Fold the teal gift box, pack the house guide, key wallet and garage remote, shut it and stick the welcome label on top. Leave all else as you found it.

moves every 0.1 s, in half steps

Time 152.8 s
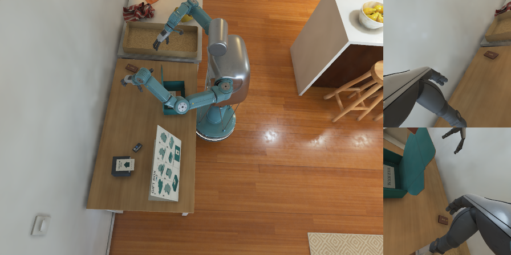C566 R469821555488599510423497437082t515498624i521595626m504596625e520795630 L432803451500600500592501461096t515509624i521398625m504397626e506799420

hold
hold
hold
hold
R500504500e496512498 L500504500
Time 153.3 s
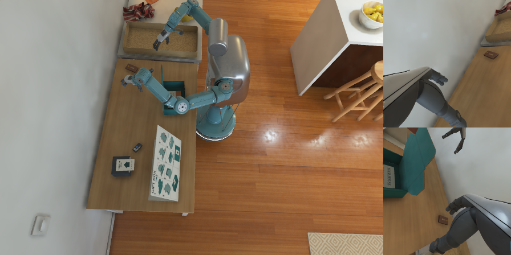C566 R469821555488599510423497437082t515498624i521595626m504596625e521795630 L432803451500600500592500461096t515509624i521398625m504397626e506799420

R498518500e484546493 L498520500e491528509
R496536498500500498500e475578490 L496538500500500498500e483554513
R496546500e471590488 L494548500e479566511
R498542500e471588488 L498542500e478564507
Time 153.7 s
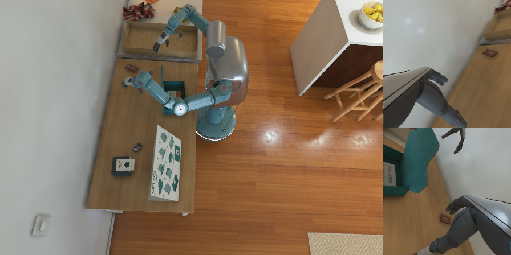C566 R468828555489599510422498437082t515498624i521595626m504596625e516809628 L431811451500600500592500461096t515509624i521398625m504397626e503809422

R502528500e475574488 L504526500e482550507
R504510500500500502500e483548487 L506506500500500502500e491528509
R504500500e491522491
hold
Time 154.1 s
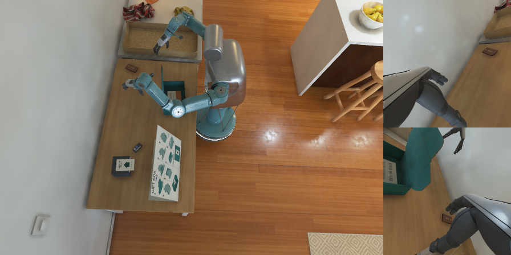C566 R469831555488599509423497437082t515498624i521595626m504596625e512820626 L432813451499600501592501461096t515509624i521398625m504397626e501816423

hold
hold
R474514498502494500500 L490512477496488498500
R444530498502488502500 L481522449492474499500
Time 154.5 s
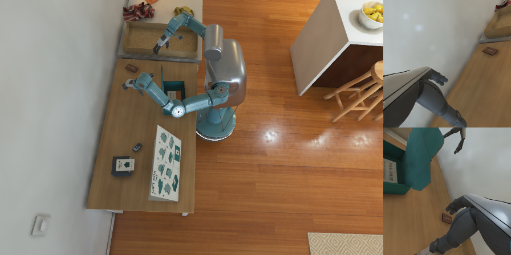C566 R467832555488599510424497436082t515498624i521595626m504596625e512821625 L431814450500600499593500464096t515509624i521398625m504397626e501816423

R411550494502482502500 L471536418486460497500
R389562493502478502500 L465544396482448495500
R379566494502476502500 L472544382480440495500
R375566494502474504500 L480540375480438495500
